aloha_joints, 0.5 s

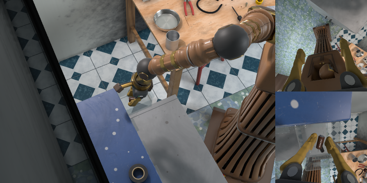R joints 130 12 -52 106 62 -31 -31, 356 -593 263, 11 -23 -97, -90 -43 0, 24. L joints 129 5 88 88 128 93 -97, 361 -51 508, 0 1 -100, 0 -100 -1, 100. Torso joints 618. Camera 900 -374 1430, -44 -16 -88, -34 94 0
[2.252, 0.090, 1.530, 1.530, 2.229, 1.626, -1.698, 1.00, 2.266, 0.204, -0.915, 1.846, 1.080, -0.534, -0.532, 0.24, 0.618]

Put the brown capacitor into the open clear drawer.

[2.252, 0.090, 1.530, 1.530, 2.229, 1.626, -1.698, 1.00, 2.346, 0.108, -1.036, 1.838, 0.957, -0.697, -0.444, 0.29, 0.618]
